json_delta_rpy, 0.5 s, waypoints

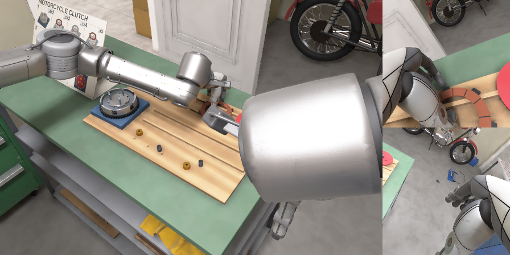R 535 -318 304, 0 0 -100, 100 0 0, 104, tips 9 -10 133, 25 112 135, 7 113 135, -11 113 131. L 827 123 20, 8 -10 -99, -88 -47 -2, 28, tips 15 -20 122, 17 -81 124, 7 -47 80, -11 -44 71. Camera 283 -391 659, 45 55 -71, 76 -65 -2

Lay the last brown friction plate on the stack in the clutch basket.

{"right": {"position": {"x": 0.0, "y": 0.0, "z": -0.1}}, "left": {"position": {"x": -7.3, "y": -3.0, "z": -1.0}, "grip": 0.26, "thumb": {"thumb_x": 0.1, "thumb_y": -1.9, "thumb_z": 0.0}, "index": {"index_x": 0.0, "index_y": 2.0, "index_z": 0.0}, "middle": {"middle_x": -0.2, "middle_y": -0.3, "middle_z": -0.4}, "ring": {"ring_x": 0.0, "ring_y": 0.0, "ring_z": 0.1}}}
